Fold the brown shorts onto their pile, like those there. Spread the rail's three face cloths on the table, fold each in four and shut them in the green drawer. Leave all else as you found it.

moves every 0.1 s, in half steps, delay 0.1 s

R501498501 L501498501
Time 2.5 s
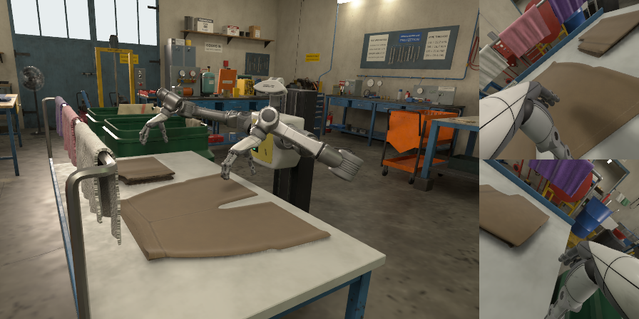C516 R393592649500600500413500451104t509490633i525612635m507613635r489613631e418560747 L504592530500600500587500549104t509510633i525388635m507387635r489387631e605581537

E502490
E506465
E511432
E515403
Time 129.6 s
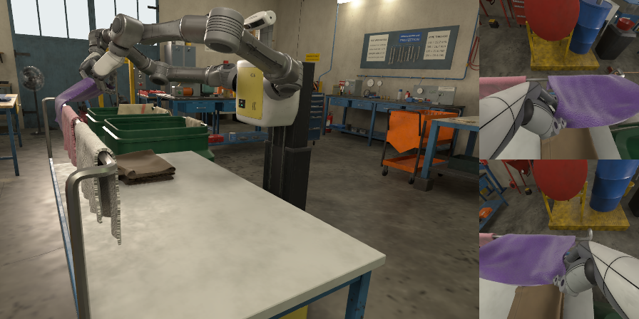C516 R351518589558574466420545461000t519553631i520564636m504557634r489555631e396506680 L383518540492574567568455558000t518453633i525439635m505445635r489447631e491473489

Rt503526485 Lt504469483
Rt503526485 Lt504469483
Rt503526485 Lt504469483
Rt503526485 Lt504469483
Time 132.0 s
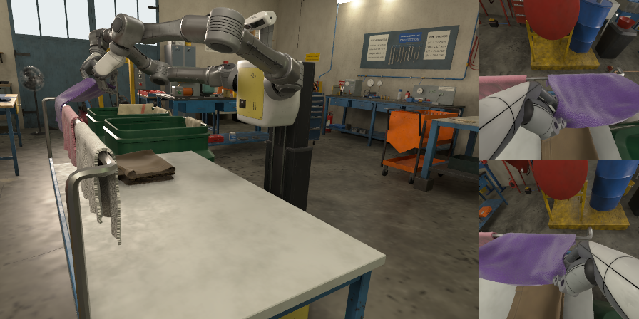C516 R353519591559573466420546461000t519553631i520564636m504557634r489555631e397505681 L385519541493574567568454557000t518453633i525439635m505445635r489447631e492472490

Rt503526485 Lt504469483 B447500499
Rt503526485 Lt504469483 B442500499
Rt503526485 Lt504469483 B445500499
Rt503526485 Lt504469483 B453500500
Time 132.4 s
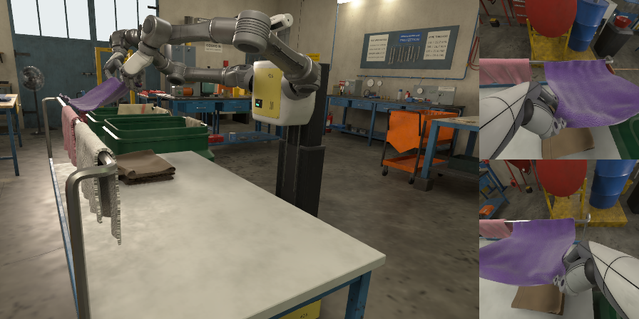C516 R374517604558574466420545461000t519553631i520564636m504557634r489555631e415505693 L407517554492574567568455558000t518453633i525439635m505445635r489447631e510472501

Rt503526485 Lt504469483 B466500500
Rt503526485 Lt504469483 B482500500
Rt503526485 Lt504469483 B495504500
Rt503526485 Lt504469483 B500515501
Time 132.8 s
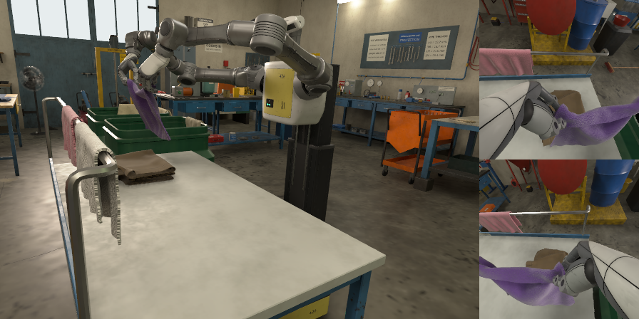C516 R384517609559573466420546461000t519553631i520563636m504557634r489555631e428505698 L416517560492574567568455558000t518453633i525439635m505445635r489447631e522473508

Rt503526485 Lt504469483 B501528503
Rt503526485 Lt504469483 B500541504
Rt503526485 Lt504469483 B500551506
Rt503526485 Lt504469483 B500559507
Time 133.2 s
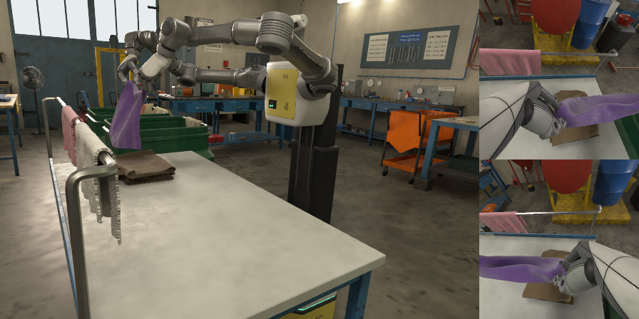C516 R392517593559573466420546460000t519553631i520563636m504557634r489555631e435505684 L425517544492574567567455558000t518453633i525439635m505445635r489447631e533472493

Rt503526485 Lt504469483 B500564507
Rt503526485 Lt504469483 B499565507
Rt503526485 Lt504469483 B500564507
Rt503526485 Lt504469483 B500560507
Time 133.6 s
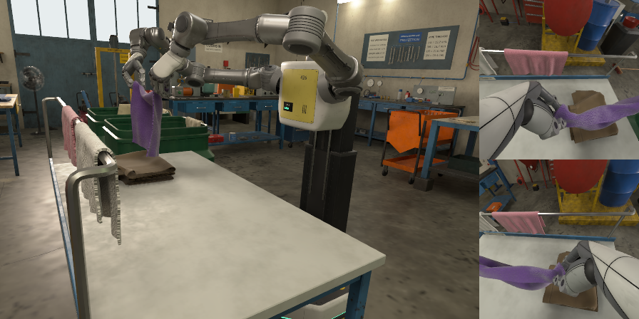C516 R407518566560573468421546459000t519553631i520563636m504557634r489555631e448505658 L440518518490574567566454560000t518453633i525439635m505445635r489447631e549472470

Rt503526485 Lt504469483 B500552505
Rt503526485 Lt504469483 B499542505
Rt503526485 Lt504469483 B500530504
Rt503526485 Lt504469483 B500517502
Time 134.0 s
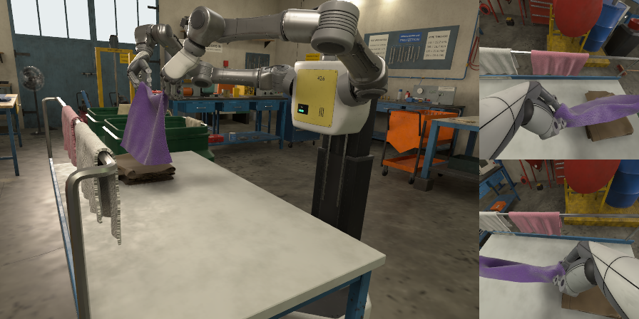C516 R418517547560574469422546458000t519553631i520564636m504557634r489555631e458505641 L453517499489574567565455560000t518453633i525439635m505445635r489447631e561472454

Rt503526485 Lt504469483
Rt503526485 Lt504469483
Rt503526485 Lt504469483
Rt503526485 Lt504469483
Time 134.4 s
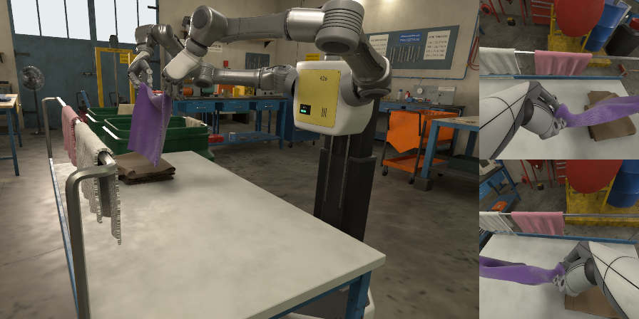C516 R418518547560573469422546457000t519553631i520564636m504557634r489555631e458505639 L452518499490574567565455561000t518453633i525439635m505445635r489447631e562472453

Rt503526485 Lt504469483
Rt503526485 Lt504469483
Rt503526485 Lt504469483
Rt503526485 Lt504469483
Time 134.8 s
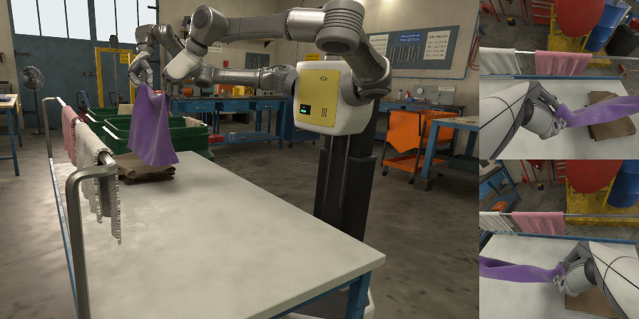C516 R418517547560573469422546457000t519553631i520564636m504557634r489555631e458505639 L453517499489574567565455561000t518453633i525439635m505445635r489447631e562472453

Rt503526485 Lt504469483
Rt503526485 Lt504469483
Rt503526485 Lt504469483
Rt503526485 Lt504469483
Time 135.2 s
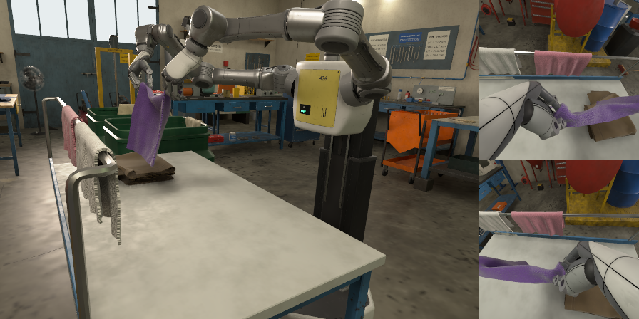C516 R418517547560573469422546457000t519553631i520564636m504557634r489555631e458505639 L452517499490574567565455561000t518453633i525439635m505445635r489447631e562472453

Rt503526485 Lt504469483
Rt503526485 Lt504469483
Rt503526485 Lt504469483
Rt503526485 Lt504469483
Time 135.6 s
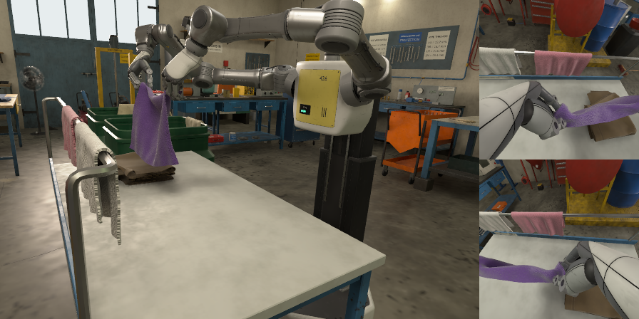C516 R418517547560573469422546457000t519553631i520564636m504557634r489555631e458505639 L452517499490574567565455561000t518453633i525439635m505445635r489447631e562472453

Rt503526485 Lt504469483
Rt503526485 Lt504469483
Rt503526485 Lt504469483
Rt503526485 Lt504469483
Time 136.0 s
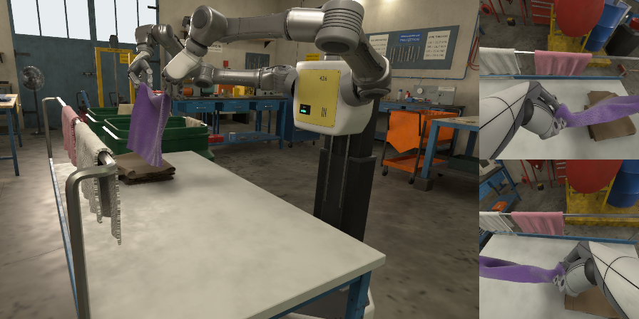C516 R418517547560573469422546457000t519553631i520564636m504557634r489555631e458505639 L452517499490574567565455561000t518453633i525439635m505445635r489447631e562472453

Rt503526485 Lt504469483
Rt503526485 Lt504469483
Rt503526485 Lt504469483
Rt503526485 Lt504469483
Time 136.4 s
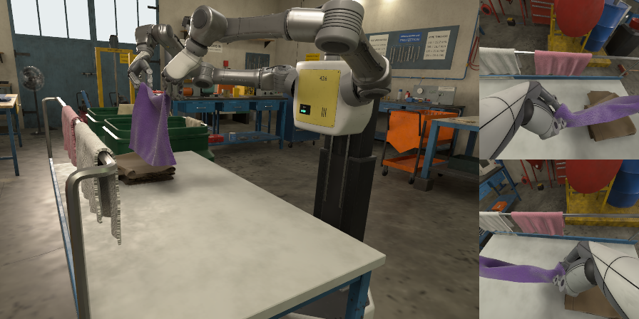C516 R418517547560573469422546457000t519553631i520564636m504557634r489555631e458505639 L452517499490574567565455561000t518453633i525439635m505445635r489447631e562472453

Rt503526485 Lt504469483
Rt503526485 Lt504469483
Rt503526485 Lt504469483
Rt503526485 Lt504469483
